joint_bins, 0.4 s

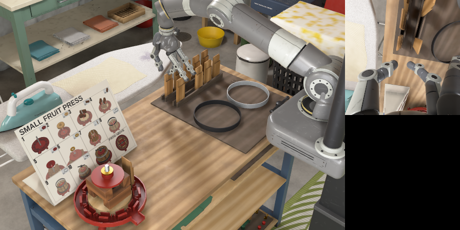R joints -11 65 -30 57 11 74 132, 790 -32 192, 3 1 -100, -98 -17 -3, 23, tips 0 -24 176, 30 123 159, 0 22 178, -30 125 157. Torso joints 931. Base. Camera -435 1197 1266, 55 -57 -61, -72 -69 0

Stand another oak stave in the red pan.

143 148 123 97 130 138 143 37 128 128 128 128 128 128 128 128 128 128 128 128 128 128 128 128
